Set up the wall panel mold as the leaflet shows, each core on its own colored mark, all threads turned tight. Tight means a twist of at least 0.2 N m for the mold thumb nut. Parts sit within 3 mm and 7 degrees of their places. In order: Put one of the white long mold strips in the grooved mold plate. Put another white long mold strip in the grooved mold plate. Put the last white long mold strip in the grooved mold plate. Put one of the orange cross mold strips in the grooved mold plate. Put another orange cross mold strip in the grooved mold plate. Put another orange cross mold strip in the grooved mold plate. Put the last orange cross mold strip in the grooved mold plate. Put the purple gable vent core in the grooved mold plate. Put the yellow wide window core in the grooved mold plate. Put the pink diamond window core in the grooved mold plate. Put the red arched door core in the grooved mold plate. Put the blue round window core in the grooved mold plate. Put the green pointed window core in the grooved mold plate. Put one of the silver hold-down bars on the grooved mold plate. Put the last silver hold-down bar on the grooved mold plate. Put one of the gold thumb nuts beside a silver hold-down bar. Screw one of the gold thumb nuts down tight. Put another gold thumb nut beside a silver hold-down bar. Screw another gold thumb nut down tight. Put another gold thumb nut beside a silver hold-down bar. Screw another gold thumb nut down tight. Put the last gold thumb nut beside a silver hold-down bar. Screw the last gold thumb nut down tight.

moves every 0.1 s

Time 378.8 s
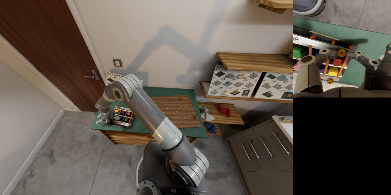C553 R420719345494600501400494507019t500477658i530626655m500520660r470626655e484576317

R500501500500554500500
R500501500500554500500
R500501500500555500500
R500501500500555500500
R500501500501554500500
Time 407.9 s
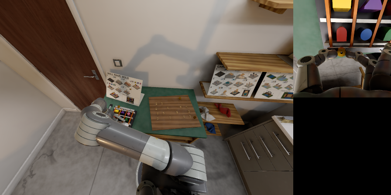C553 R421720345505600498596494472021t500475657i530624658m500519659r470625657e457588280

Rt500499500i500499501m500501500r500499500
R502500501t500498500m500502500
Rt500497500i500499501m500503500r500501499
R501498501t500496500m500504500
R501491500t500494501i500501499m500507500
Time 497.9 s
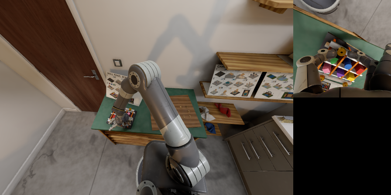C553 R451717337495600499407494463029t500473658i530625657m500525660r470625656e503563322

R501500500499449500500
R501500500500449500500
R500500500500448500500
R500501499500448500500
R500501500500450500500
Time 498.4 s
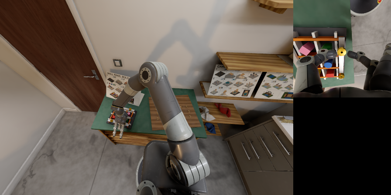C553 R451717337499600494482494402029t500473658i530625657m500525660r470625656e512570332

R500500500500465500500
R500500500500486500500
hold
R501500500
Rt500502500m500499500
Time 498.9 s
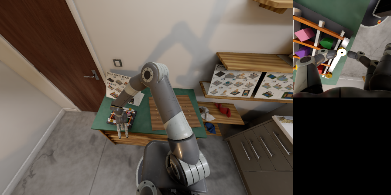C553 R451718337500600494514494401029t500473658i530625657m500525660r470625656e513572334

R500501500t500505500m500495500
R500504500
R500504500500499500500t500504500m500495500
Rt500499500m500499500
Rt500504498i500496504m500490496r500495504
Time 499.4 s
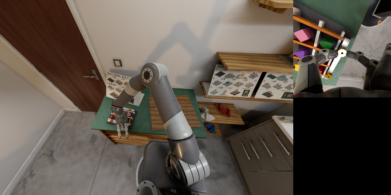C553 R451718337500600494514494401022t500476658i530625657m500522660r470625656e512572334

R500501499500502500500t500510495i500493506m500482491r500493506
Rt500513493i500493506m500478487r500493506
Ri500492506m500479488r500492506
Rt500514493i500492506m500478488r500492506
Ri500492506r500492506
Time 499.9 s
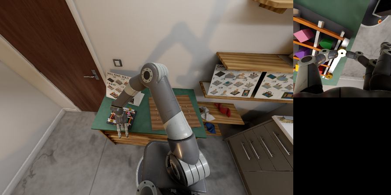C553 R451718337500600495513495401020t500477657i530615665m500520659r470615665e512572334

Ri500503497r500503498
Ri500511491r500512490
Ri500511491
Ri500510492r500510492
hold
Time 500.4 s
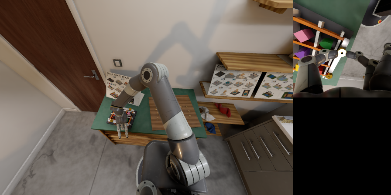C553 R451718337500600495513495401020t500477657i530623658m500520659r470624657e512572334

Ri500503497
hold
hold
hold
hold
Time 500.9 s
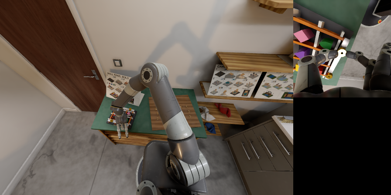C553 R451718337500600495513495401020t500477657i530622660m500520659r470626656e512572334

R500501500499523500500
R500501500499545500500
R500501499500552500500
R500501499500552500500
R500501499500553500500
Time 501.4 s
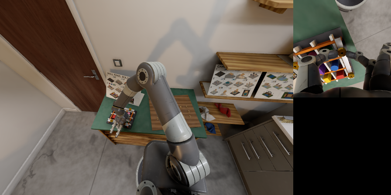C553 R451718337496600496435494424020t500477657i530621660m500520659r470626656e508568329

R500501499500553500500e481489482
R499501499499553500500
R499501499499554500500
R499501500500554500500
R499501500500554500500
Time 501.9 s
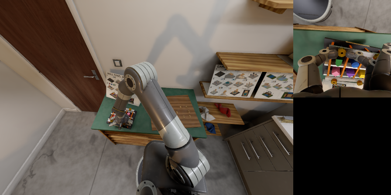C553 R451719338495600501402495518020t500477657i530621660m500520659r470626656e498563319

R499501500501555500500
R499501500501555500500
R499501500500555500500
R499501500500554501500
R499501500501554500500
